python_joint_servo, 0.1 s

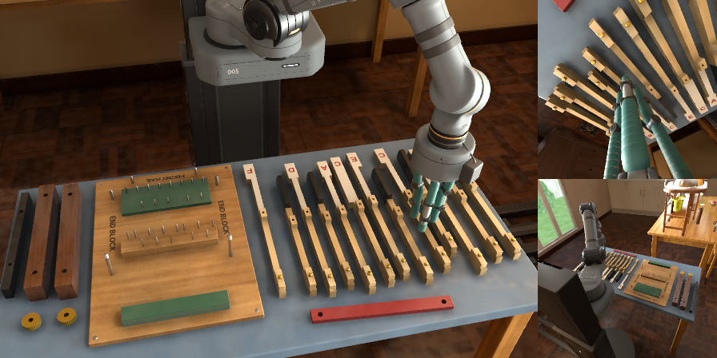R joints -23 -12 47 94 -12 45 22, 538 291 49, 0 -1 -100, 2 -100 1, 27. Torso joints 717. Base. Camera 1219 -150 840, -72 14 -67, 19 98 0
arm.servo_j([-0.404, -0.203, 0.821, 1.647, -0.216, 0.791, 0.391])
arm.gripper.move(0.027)
torso.move(0.717)
base.move(0.000, 0.000, 0.000)

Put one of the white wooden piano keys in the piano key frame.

arm.servo_j([-0.403, -0.205, 0.860, 1.657, -0.191, 0.724, 0.408])
